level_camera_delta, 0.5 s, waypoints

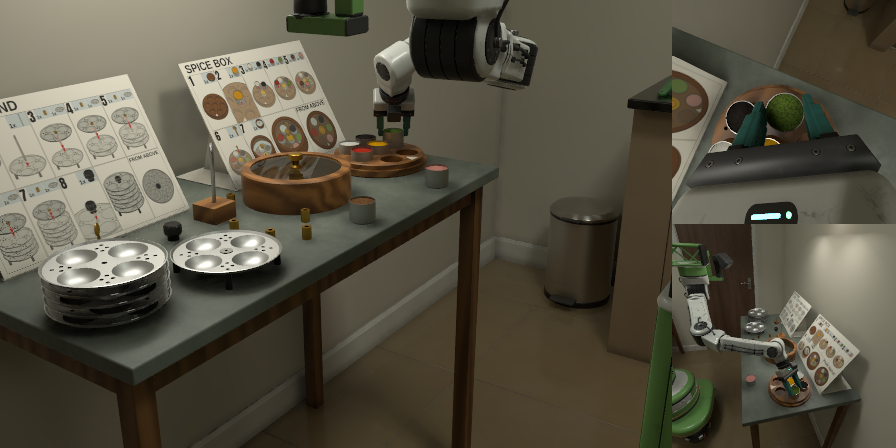R 130 474 1907, 3 80 60, 100 0 -5, 51. Base. Camera 546, -1 35 94, 100 2 0

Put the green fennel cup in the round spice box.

R500517500500500500490
